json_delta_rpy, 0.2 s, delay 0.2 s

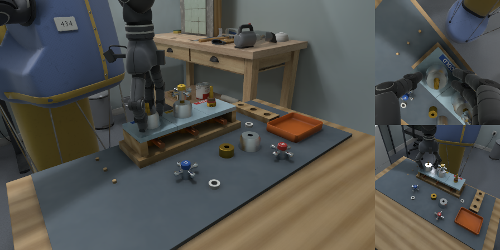R 556 -161 926, -1 0 -100, -38 92 0, 67, tips 0 -46 177, 15 44 178, -15 44 178. Camera 941 -592 1165, -48 76 -43, 85 52 -3

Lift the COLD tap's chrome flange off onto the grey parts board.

{"arm": {"position": {"x": 0.0, "y": 0.1, "z": 0.0}, "grip": 0.38, "thumb": {"thumb_x": 0.0, "thumb_y": 2.7, "thumb_z": 0.0}, "index": {"index_x": 0.0, "index_y": -2.7, "index_z": 0.0}, "middle": {"middle_x": 0.0, "middle_y": -2.7, "middle_z": 0.0}}}
